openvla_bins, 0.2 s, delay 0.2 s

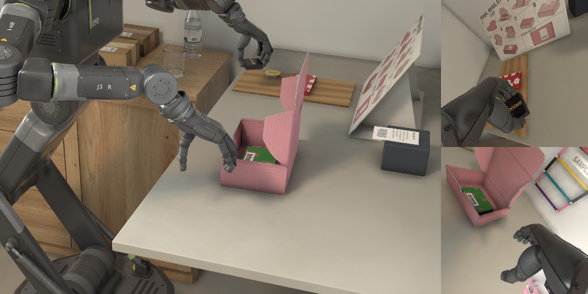R -33 36 1475, -4 89 46, 98 -7 20, 80, tips 15 -1 124, 21 94 126, 4 94 126, -12 95 122, -28 95 107. L 100 -257 2090, -4 89 46, -97 7 -21, 50, tips 15 -14 124, 21 -79 125, 4 -79 125, -13 -79 121, -27 -76 109. Base. Camera 1680, 4 -89 -46

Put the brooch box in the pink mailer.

128 128 128 128 128 128 210 128 128 128 128 128 128 128 128 128 128 128 128 128 128 128 125 142 98 127 150 139 94 128 128 128 128 128 128 128 128 128 128 128 128 128 128 128 128 128 128
